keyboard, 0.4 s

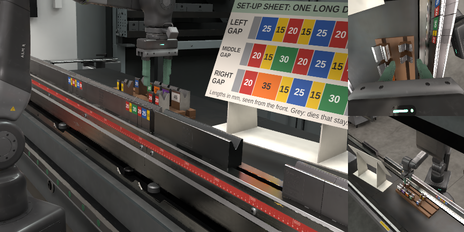R -43 226 1256, 0 100 0, -83 0 -56, 55. Base. Camera 339, 1 25 97, 100 -3 0

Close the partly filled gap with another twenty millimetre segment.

> a1 f26
